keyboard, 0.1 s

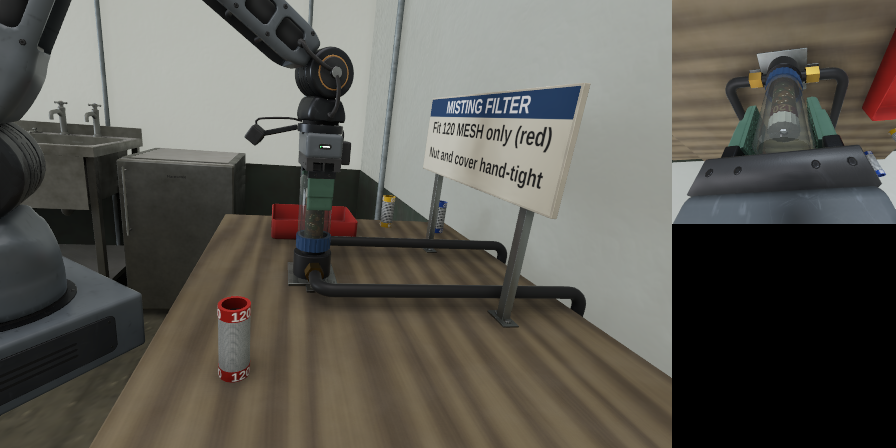R -23 128 589, 0 100 0, -21 0 98, 53. Base. Camera 264, 2 28 96, 100 -8 0

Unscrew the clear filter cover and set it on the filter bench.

> z12
